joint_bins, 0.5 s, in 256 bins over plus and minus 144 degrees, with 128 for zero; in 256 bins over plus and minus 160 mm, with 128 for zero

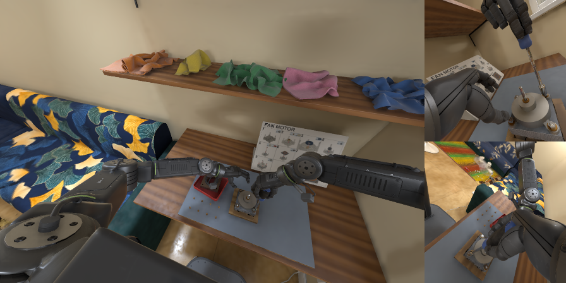R joints 93 42 -115 111 110 -42 -40, 401 -75 244, -8 -9 -99, -10 99 -8, 19, tips 13 22 104, 21 52 105, 6 56 105, -9 36 47, -18 35 43. L joints 45 38 -79 89 117 -18 -51, 476 6 153, -2 -52 -85, -52 73 -43, 49, tips 13 -8 104, 20 -70 106, 5 -70 105, -8 -34 55, -18 -33 50. Torso joints 843. Base. Camera 129 27 755, 66 23 -71, 33 -94 0

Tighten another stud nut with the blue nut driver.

117 132 140 142 75 108 209 13 128 128 128 128 128 128 128 128 128 128 128 128 128 128 128 129 129 127 129 127 128 130 157 128 128 128 128 128 128 128 128 128 128 128 128 128 128 128 123 128 128 128
